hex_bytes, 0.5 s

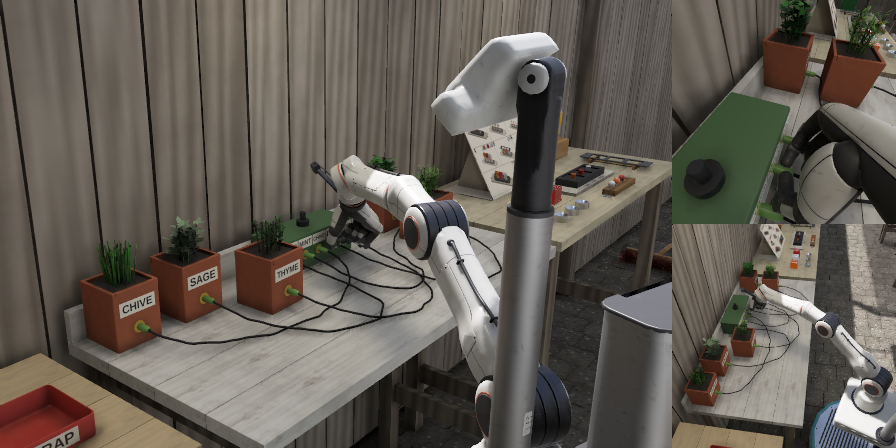R 1 688 1812, -42 89 20, 64 13 76, 0, tips 21 54 153, 26 80 157, 9 64 89, -14 61 80, -32 60 72. Base. Camera 1573, 0 33 95, 100 0 0

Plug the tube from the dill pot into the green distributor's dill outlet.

7C78297E080C7FA7D7FFF800800800800800800800800800800800800800800800800800800
